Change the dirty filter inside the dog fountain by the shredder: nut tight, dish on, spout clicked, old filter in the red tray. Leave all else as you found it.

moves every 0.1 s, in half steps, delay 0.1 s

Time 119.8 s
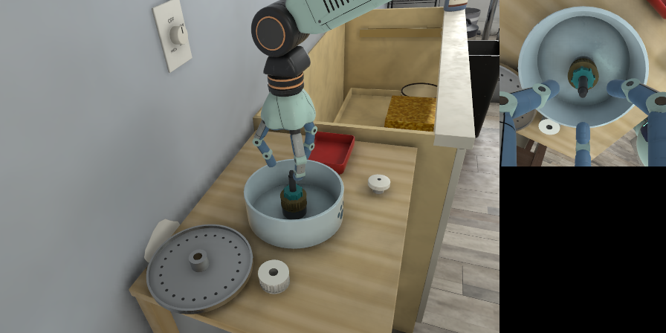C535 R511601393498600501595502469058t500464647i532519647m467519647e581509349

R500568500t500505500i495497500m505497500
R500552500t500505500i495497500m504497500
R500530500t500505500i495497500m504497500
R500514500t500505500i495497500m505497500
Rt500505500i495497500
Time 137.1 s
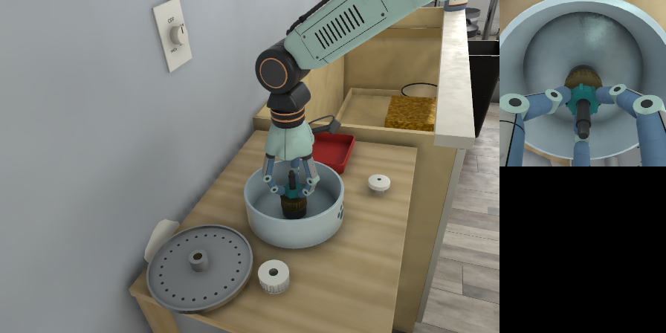C535 R510615394498600501483500402030t500477645i520513646m479510646e577512352

R502498499500416500500t500540471i455472453m548475451
R502498499500416500500t500541469i454472449m549475448
R502496499502416499500
R502494499502430499500i454471450
R502492499500450500500
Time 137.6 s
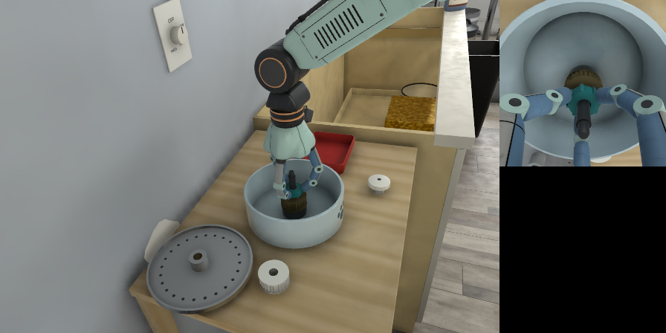C535 R510615394499600501557501418030t500478645i520514645m479510645e577512352

R500496500500472500500
hold
Rt500538473i455471453m548476451
Rt500533478i459473461m545479459
R502496499t500529483i463475469m541481468
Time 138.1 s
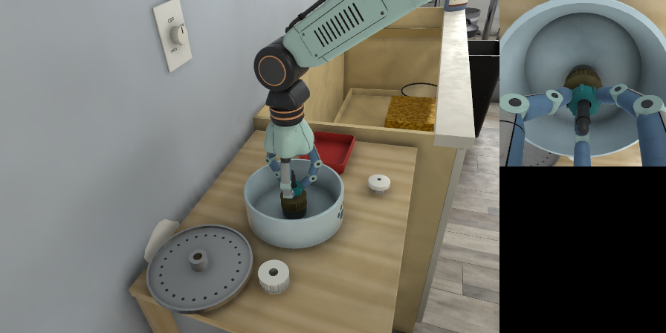C535 R510614394499600501570501429030t500478644i520513645m480511645e577512352

R502478499m541481468
R500456500
R500436500
R502426496
R511430475500508500500
